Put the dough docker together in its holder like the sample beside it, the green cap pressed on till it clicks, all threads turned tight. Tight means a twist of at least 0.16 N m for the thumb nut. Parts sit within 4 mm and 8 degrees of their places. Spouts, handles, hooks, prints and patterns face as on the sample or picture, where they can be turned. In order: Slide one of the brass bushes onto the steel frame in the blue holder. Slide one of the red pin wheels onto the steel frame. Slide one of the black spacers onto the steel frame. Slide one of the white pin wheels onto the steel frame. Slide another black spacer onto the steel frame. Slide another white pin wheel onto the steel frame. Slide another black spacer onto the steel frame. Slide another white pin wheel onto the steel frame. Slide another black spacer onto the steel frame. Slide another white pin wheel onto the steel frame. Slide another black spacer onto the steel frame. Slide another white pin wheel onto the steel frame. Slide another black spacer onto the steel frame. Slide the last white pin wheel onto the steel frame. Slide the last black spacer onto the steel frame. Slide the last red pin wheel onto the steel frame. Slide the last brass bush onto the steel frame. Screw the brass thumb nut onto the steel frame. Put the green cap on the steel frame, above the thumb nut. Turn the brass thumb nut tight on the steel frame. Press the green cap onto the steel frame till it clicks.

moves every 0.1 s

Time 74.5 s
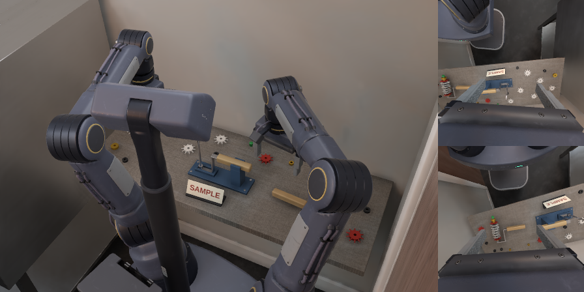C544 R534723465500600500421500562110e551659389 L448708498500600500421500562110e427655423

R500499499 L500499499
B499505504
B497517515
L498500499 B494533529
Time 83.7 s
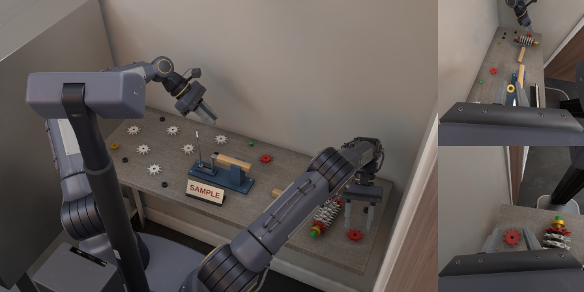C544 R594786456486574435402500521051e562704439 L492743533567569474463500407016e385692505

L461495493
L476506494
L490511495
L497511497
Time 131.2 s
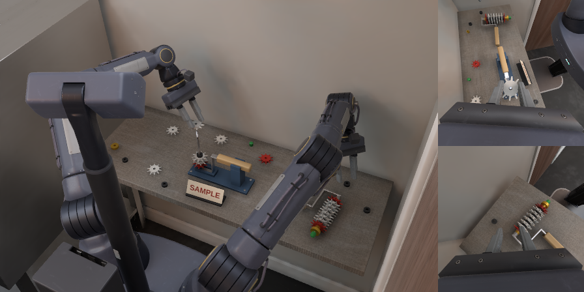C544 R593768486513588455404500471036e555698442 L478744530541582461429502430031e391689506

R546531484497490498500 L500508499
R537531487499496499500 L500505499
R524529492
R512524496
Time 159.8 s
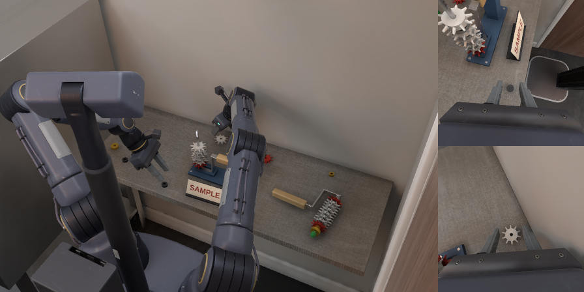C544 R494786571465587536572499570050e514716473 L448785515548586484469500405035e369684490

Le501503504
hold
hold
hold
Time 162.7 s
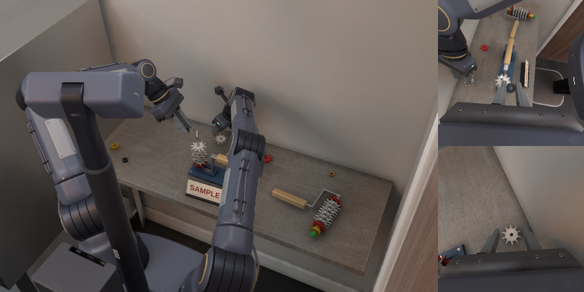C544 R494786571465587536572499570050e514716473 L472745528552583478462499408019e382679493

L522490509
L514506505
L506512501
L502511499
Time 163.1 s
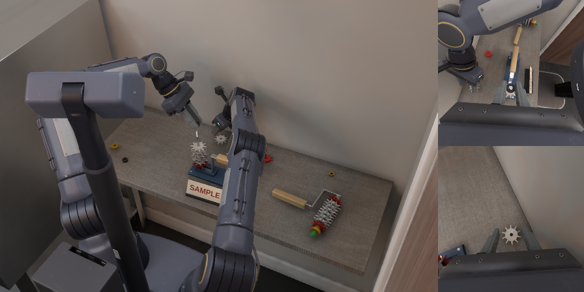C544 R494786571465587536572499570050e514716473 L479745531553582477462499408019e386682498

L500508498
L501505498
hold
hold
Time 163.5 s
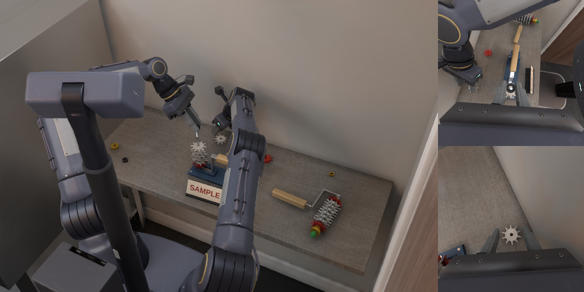C544 R494786571465587536572499570050e514716473 L479747530553582477462499408019e386682498

L500499498
hold
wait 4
R500503498 L500501498
R500508498 L499503498
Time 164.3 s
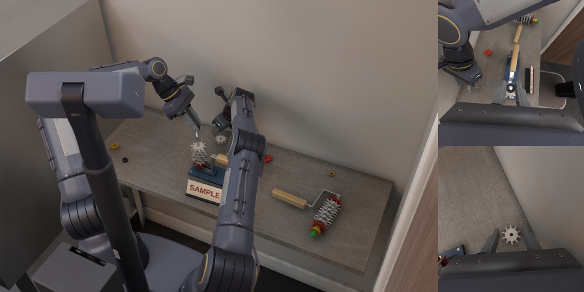C544 R493787571465587536572499570050e514716473 L479748530553582477462499408019e386682498

R501514497 L499506498
R501516498 L500508499
R501517498 L500512499e498508507
R500514498 L499516499
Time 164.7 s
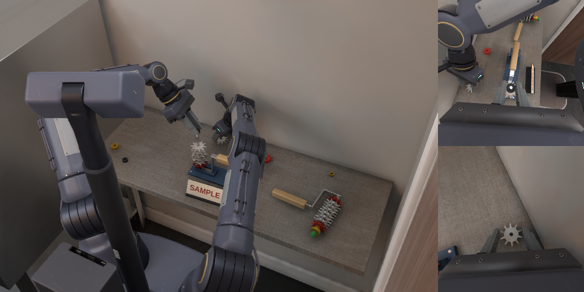C544 R494794570465587536572500570050e514720474 L478752530553582477462499408019e385684499

R500509498 L499521499
R500505499500500500460 L499525499
R501501499500500500460 L501524498502500502500
R501500498500500500460 L501520498503500504500
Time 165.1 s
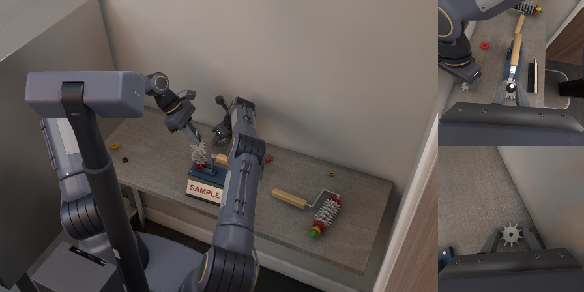C544 R494796570465587536572500570050e514722474 L478762530551583478462500408019e386687502

L502513498503500505500
R500499498500500500460 L501509499503500505512
R500500499500500500467 L501503499502500504500
hold
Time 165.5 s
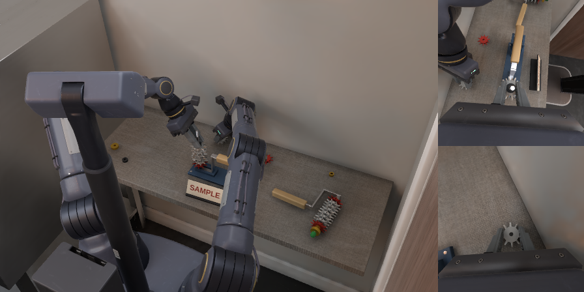C544 R494796570465587536572500570033e514721474 L478765530547586481462500408019e389686503

hold
R500500498
hold
hold
hold
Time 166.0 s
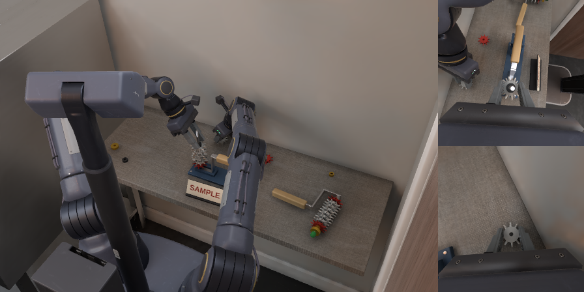C544 R494796570465586536572500570033e514721474 L478765530546587481462500408031e389686503

R500491498 L495495500
R499481496 L487491502
R496463491500497499500 L472489506500496500500e482496488
R493450484499494498500 L458491509500491500505e474493481
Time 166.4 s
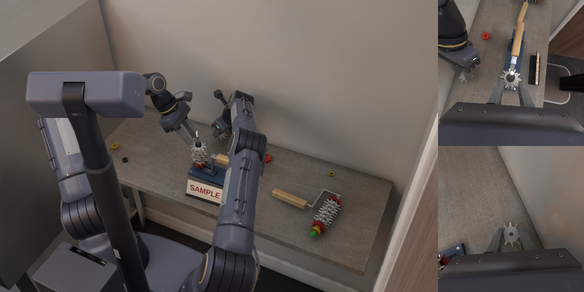C544 R493786568465587535570499572033e514715472 L470762533547587483465500406031e385684500

R490442476499492498500 L447497511500485500500
R486441469498490498500 L442502512500480500500
R484443464498489498500e504458478 L441508512500476500500
R483446462498488498500e503461477 L441511512500475500500
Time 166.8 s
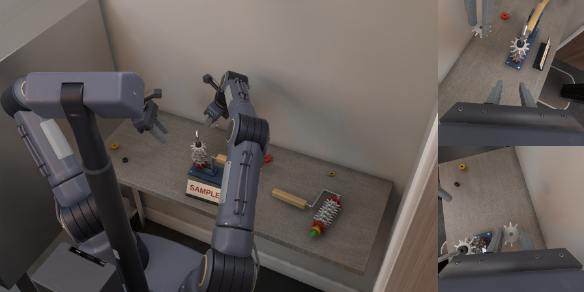C544 R486762556463589528559499581033e515696464 L446764539550586497495500400036e374679487

R482447458498488498500 L440515512500474500500
R480452457498490499500 L442517511500475500500
R481460457498492499500 L443521511500477500500e486501486
R484469459498495499500 L445524510500480501500e484507491
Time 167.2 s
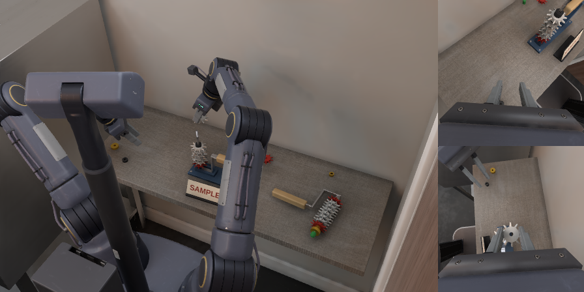C544 R478743539462590521548499588033e515679452 L422772545548586514529500404036e367676478

R489489468499497499500 L456527507500487501500e484512499
R495504479 L467528504500494500500
R499511489 L481525501500498500500
R501511495 L491520499
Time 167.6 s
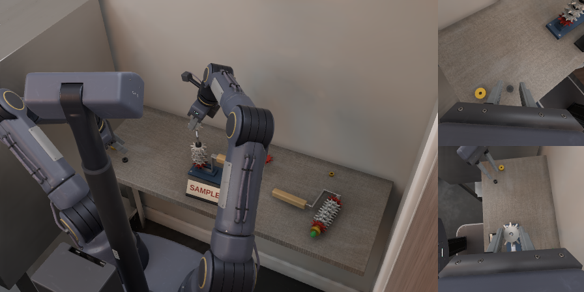C544 R475745532462590520546500589033e515674445 L410783548547586518538499407036e361682479

R501508498 L499513498
R501505498 L500508498
hold
R501500499
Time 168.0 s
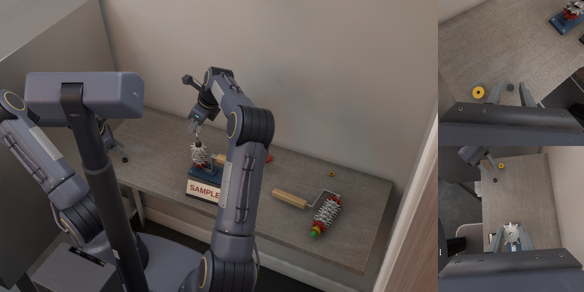C544 R475747532462590520546500589033e515674446 L409786547547586519538500407036e360684481

L501499499
hold
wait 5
R501500498 L501503499
R501502498 L501507498
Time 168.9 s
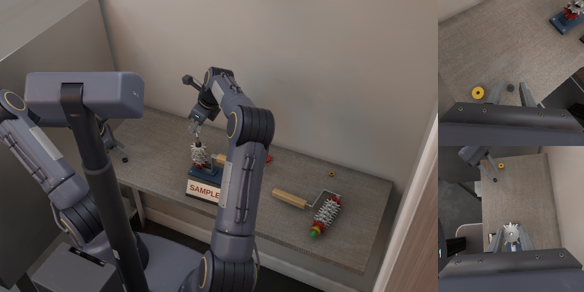C544 R475747532462590520546500589033e515674446 L410787547547587518538500407036e360685482

R501505498 L501513498
R500509498 L500517499
R500513499 L500517499
R499516500 L500514499
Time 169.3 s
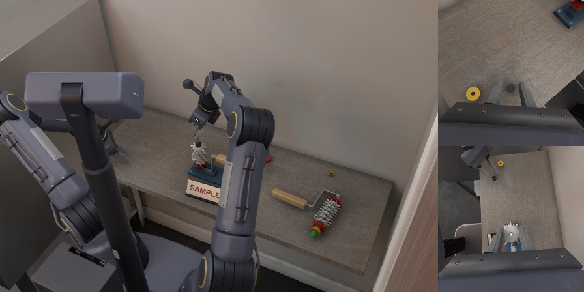C544 R475751532462590520546500589033e516675447 L410794547547587518537500407036e359688485

R499519499 L501509498
R499521499 L500505499500500500464
R501519498501500502500
R502516498502500504500
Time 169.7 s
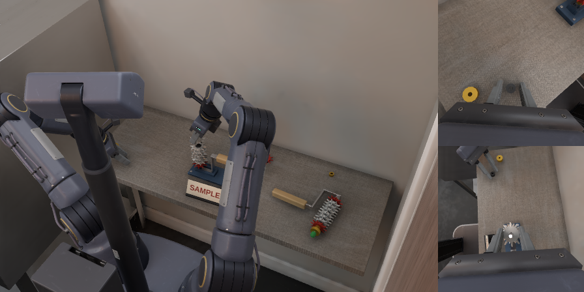C544 R475760532461590521546500589033e516677449 L410796547547586518537499407036e358690486

R502510498503500505500
R501506498502500505511
R501501499502500503500 L501499498500500500500
hold
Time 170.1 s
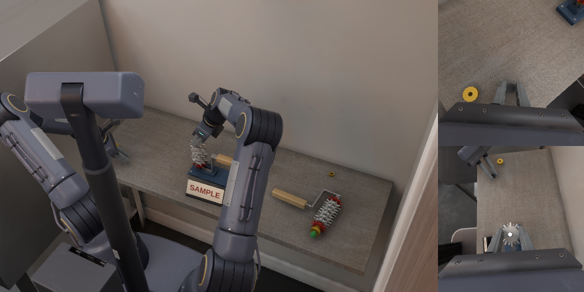C544 R476763531456587523546500589033e520678449 L410796547547586519537500407020e358690486

hold
hold
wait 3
R506495497 L501492498
R514490497500501501500 L504483498
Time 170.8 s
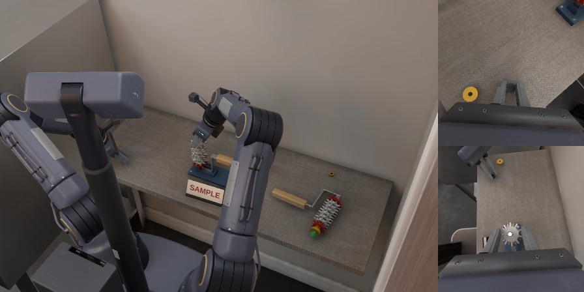C544 R476762531456587523546499589044e521678448 L410796547547586518537500407020e358690485

R531490500500504501500 L511468497500503500500
R546493505500508500506 L521457496500507499500e510480488
R557502510500514500500 L531452494500512499500e511481489
R560509514500517500500 L538453491499515498500
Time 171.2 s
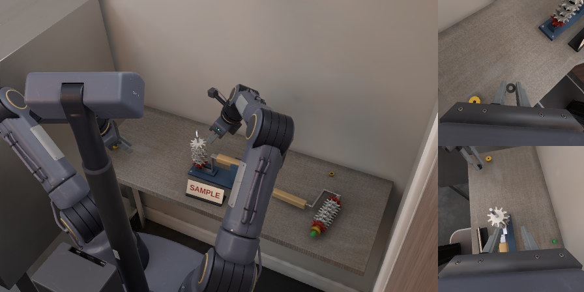C544 R493760533459587528556500583044e527677445 L417780545549586514529499404020e362682481

R562516517500520500500 L545453491499519498500
R559520517500520500500 L547457490500521498500
R557525517500519500500e516517508 L549459489500522497500
R554529516500517500500e517522511 L551461488500522497500
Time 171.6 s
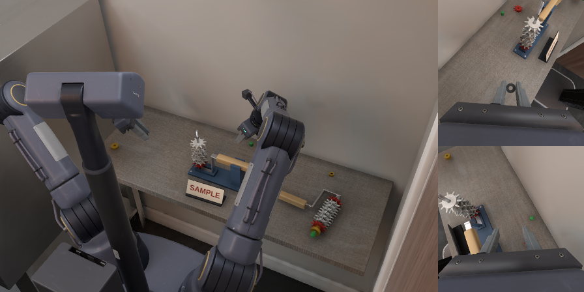C544 R518768540468587538577500564050e534682447 L436762541553585499500498400020e369677481

R544531513501512500500 L552464489500521498500
R534532509501508499500 L554465489500520498500e516507523
R519527504 L553468488500518497500e518509525
R508522501 L553471488500516497500e521509525
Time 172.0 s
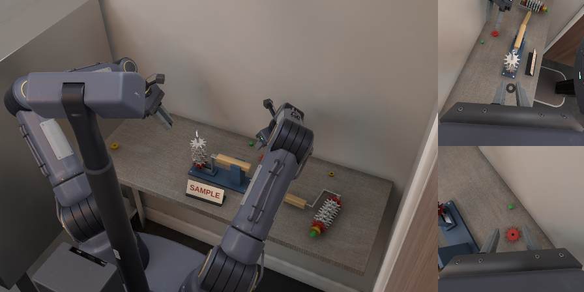C544 R533781543473587542584500554050e539691451 L458748536553583483471498404020e376679490

R501515499500500500500 L551478488501511498500e524506522
R500509498 L545487489500505499500e522505518
L532499492500502499500
L519509495
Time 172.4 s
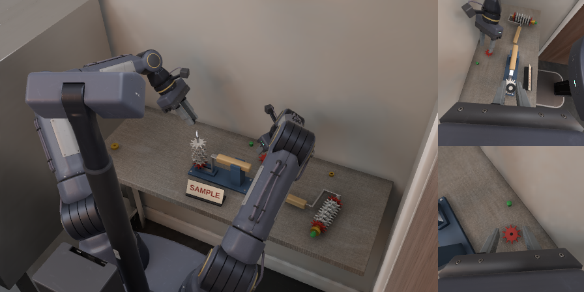C544 R534786543473587542584500554050e540694452 L476742531552582477461499408020e385681497

L508513496
R500499499 L502511497
L500507498
L500504499
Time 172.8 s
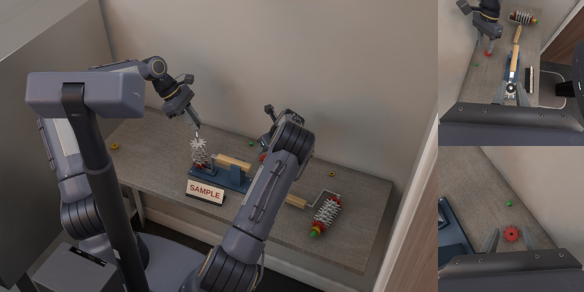C544 R534786543473587542584500554050e540694452 L478747530552582477461499408020e385683498

hold
hold
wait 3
R499499499 L499500499
hold
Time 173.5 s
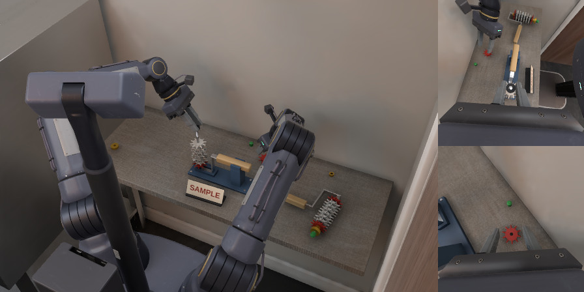C544 R533786543473587542584500554050e540694452 L478747530552582477461499408020e386683498

hold
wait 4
R500503499 L500500498
R500508499 L500502498
R500514499 L500505498
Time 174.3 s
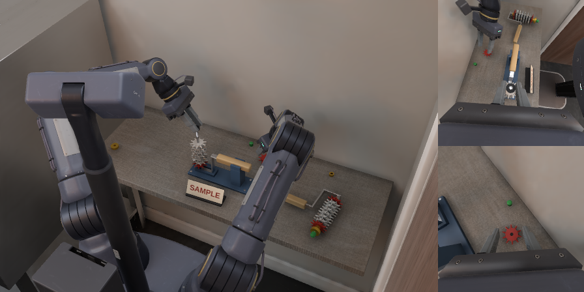C544 R533787543473587542584500554050e540695453 L478748530552582477461499408020e385683498

R500517499 L499509498
R500517498 L499513499
R500515498 L498516500
R501509499 L498520500
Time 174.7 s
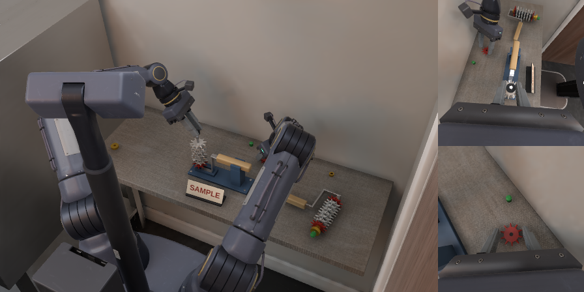C544 R533794543473587542584500554050e541698454 L478753530552582477461499408019e385685500

R500505499500501500460 L499522499
R500501500500501500460 L501518498501499502500
R499500499500500500460 L501512498502499504512
R500499499 L501505498503500505500
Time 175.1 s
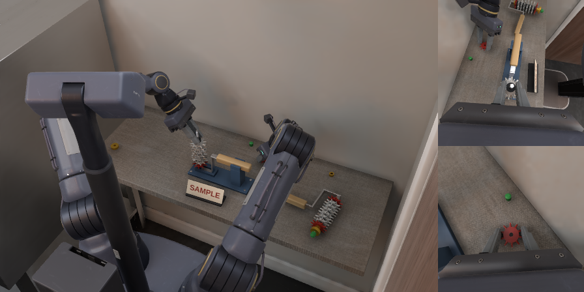C544 R533796544474587542585500553037e541699455 L478761530551583478462499408019e386686502

R500500498500500500463 L501501499503500505500e507498501
L501499499502500504500
hold
R500500499
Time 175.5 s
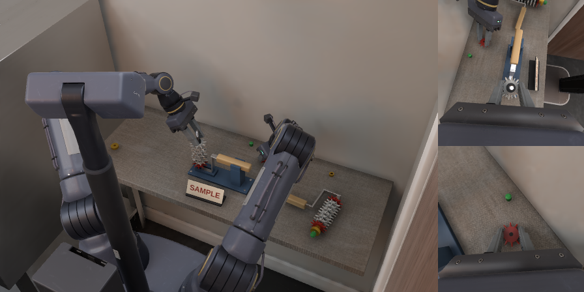C544 R533796543474587542585500553033e541699455 L478761530546587481462500408031e388685501

hold
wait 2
R500493499 L495494501
R498483498500499500500 L487488503
R489467497500495499500 L472483509501501502500
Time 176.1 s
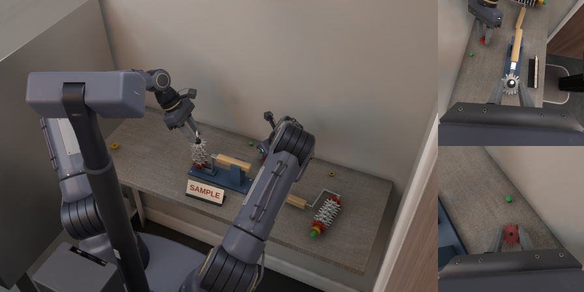C544 R533792543473587542584500554033e541697454 L475758532546587481461500408031e387684500

R480455494500490499500 L458484514502501504514
R469449493499484498500 L447491518503502507500e485495488
R462451490498479498500 L442500520504504510500e487499492
R455453489498476499500 L440509520505505512500e491500495
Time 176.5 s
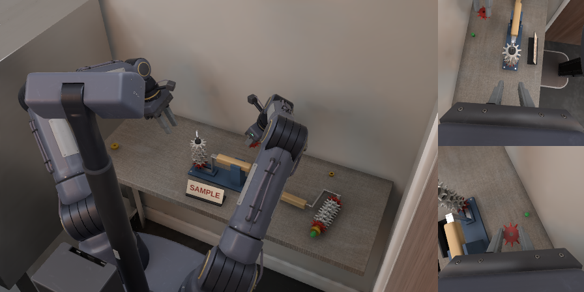C544 R521774541468588535571499570033e535687450 L456755539538591483459501409031e381681495

R453455488498474499500 L440514520505504513500e493500496
R450458487498473499500 L441518520506504514500e494502498
R449460487498473499500 L442520520507505514500e494503500
R448463486498475499500 L443523519507505514500e494505501
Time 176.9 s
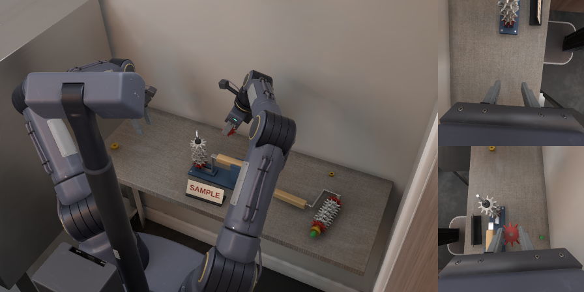C544 R498754537458590516536500593033e528683451 L429764550517598491452500413045e377682493

R447465486498478499500 L444525519507504513500
R452471487498485499500 L446528519506503511500
R458477488499492499500 L448529518505503510500
R468489490499496500500 L454530516503502507500
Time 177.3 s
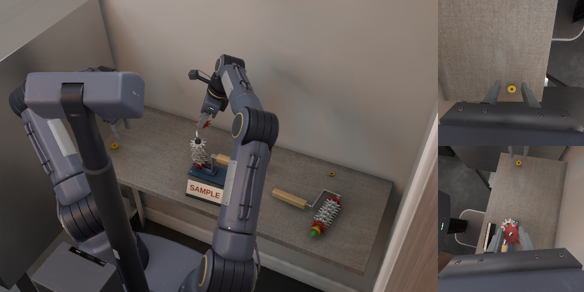C544 R479743533458591506517502598033e518681452 L407776559502600499447500415045e375685495

R479499492 L462528513502501503500e488519509
R491507495 L474524509
R497508497 L484519505
R501507498 L493512502
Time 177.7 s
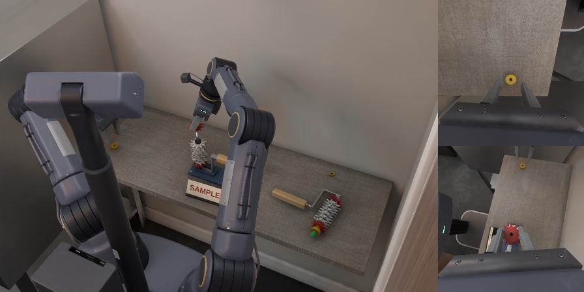C544 R475746531457590505516503599033e516681452 L397786563501600500447500415045e371691498

R502504498 L497507501
R501502498
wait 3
L500499499
hold
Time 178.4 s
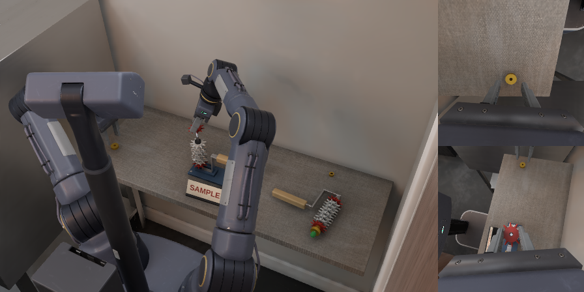C544 R475747531457590505517503599033e517681453 L396787564501600500447500415045e371693498

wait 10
R501500498
R502502498
R502505498
R501509499
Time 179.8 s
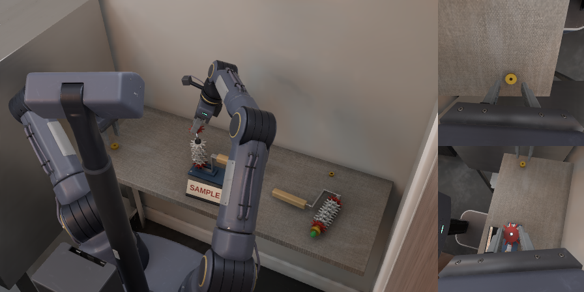C544 R475748531457590505517503599033e517681453 L396787564501600500447500415045e371693498

R499512500
R499515500
R499517499
R500516499
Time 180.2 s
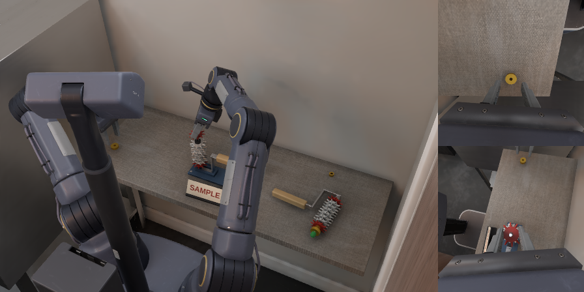C544 R475754531457590505517503599033e517683454 L396787564501600500447500415045e371693498

R501513498501501502500
R502508498502501504512
R502503498503500505500
R501500498503500505500
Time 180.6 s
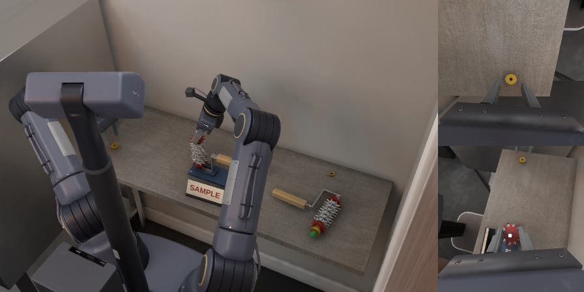C544 R475758531454588507517501599034e520683454 L396787564501600500447500415045e371693498

R501499498502500503500
hold
hold
R501499499
hold
